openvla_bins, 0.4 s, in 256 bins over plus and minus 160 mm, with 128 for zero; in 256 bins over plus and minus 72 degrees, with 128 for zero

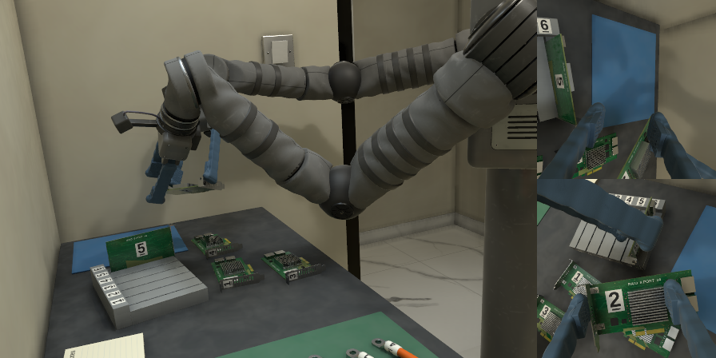R -156 -2 983, -11 92 -37, -83 12 55, 83. L -215 9 922, -38 65 66, -18 -75 63, 49. Camera 376, -8 -97 -24

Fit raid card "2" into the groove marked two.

118 115 115 122 108 136 144 133 110 112 152 140 135 101
